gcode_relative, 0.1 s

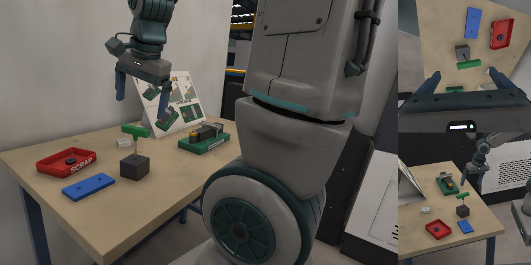R 446 -31 220, 29 -2 -96, 84 49 24, 110. Base. Camera -47 198 338, 71 -62 -32, -63 -77 8

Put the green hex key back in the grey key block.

M2
